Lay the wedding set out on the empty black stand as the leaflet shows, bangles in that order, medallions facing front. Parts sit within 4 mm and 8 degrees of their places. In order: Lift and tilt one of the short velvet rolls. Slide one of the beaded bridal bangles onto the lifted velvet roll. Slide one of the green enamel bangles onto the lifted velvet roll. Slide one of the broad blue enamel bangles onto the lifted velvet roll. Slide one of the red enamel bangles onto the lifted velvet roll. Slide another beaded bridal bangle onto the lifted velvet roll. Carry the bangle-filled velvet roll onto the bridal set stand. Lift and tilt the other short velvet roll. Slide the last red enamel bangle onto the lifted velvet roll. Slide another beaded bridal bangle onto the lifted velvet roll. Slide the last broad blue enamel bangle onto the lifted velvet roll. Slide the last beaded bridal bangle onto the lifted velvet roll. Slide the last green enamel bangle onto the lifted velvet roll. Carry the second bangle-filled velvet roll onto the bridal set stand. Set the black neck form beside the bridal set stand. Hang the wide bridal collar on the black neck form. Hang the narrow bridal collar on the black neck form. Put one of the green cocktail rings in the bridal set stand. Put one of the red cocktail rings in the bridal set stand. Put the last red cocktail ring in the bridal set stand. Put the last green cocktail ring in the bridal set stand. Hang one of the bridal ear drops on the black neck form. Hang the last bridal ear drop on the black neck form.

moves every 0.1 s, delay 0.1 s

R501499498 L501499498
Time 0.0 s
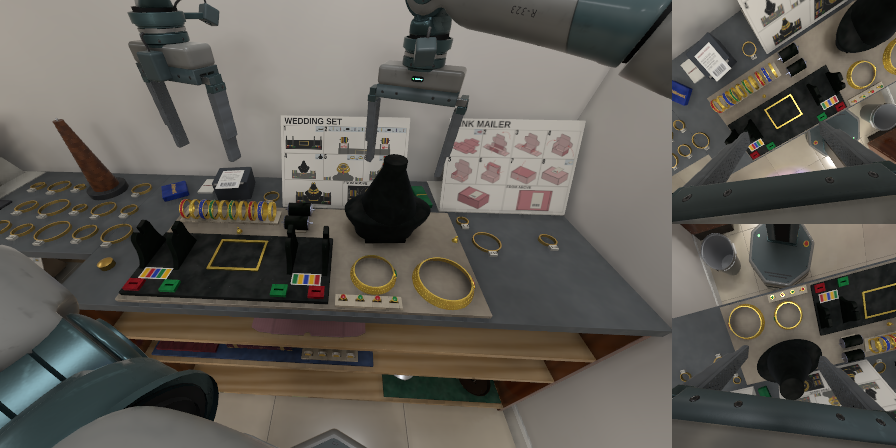C542 R535562364500600500410500543128e590508300 L437555365500600500590500457128e374495309 E526542

B500501504
B499503515
B498507529
B496510543
B495513555
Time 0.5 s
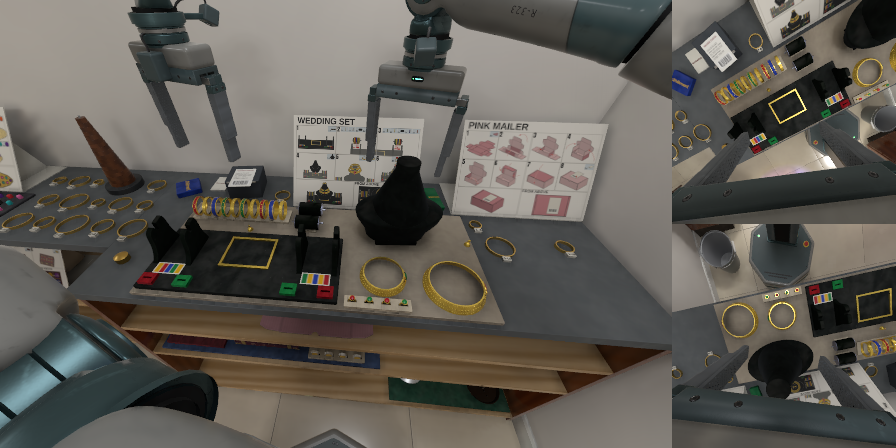C542 R534562364500600500410500543128e588508300 L437555365500600500590500457128e372495309 E526542

B494515565
B494516572
R501499498 L501498498 B493517575
B493517574
B493516571
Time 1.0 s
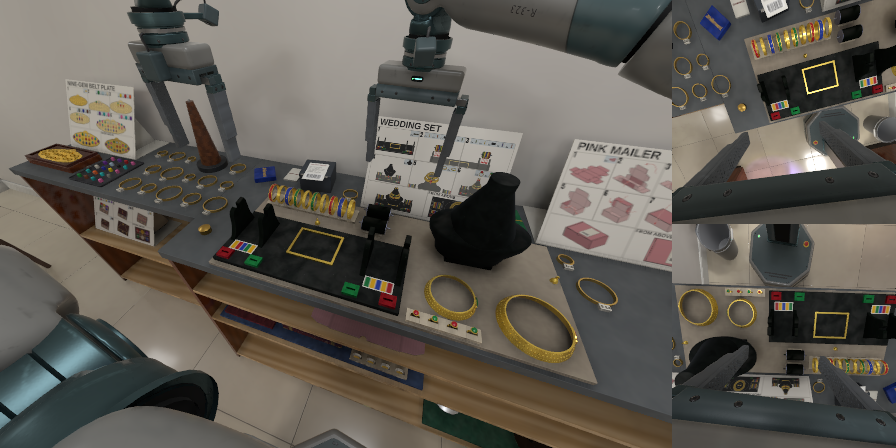C542 R535562364500600499410500543128e590508300 L437555365500600500590500457128e374495309 E526542

B494514565
B495512556
B497510543
B498507530
B499503515
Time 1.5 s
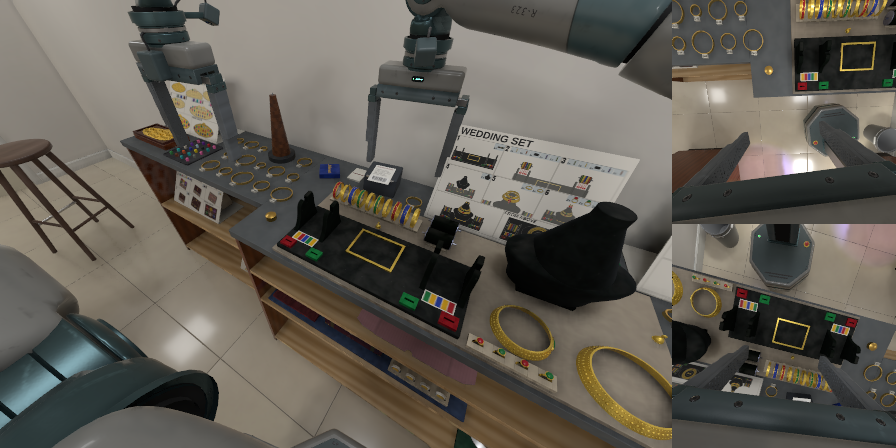C542 R535562364500600500410501543128e591508300 L438555365500600500590500457128e375495309 E526542

hold
hold
hold
hold
hold
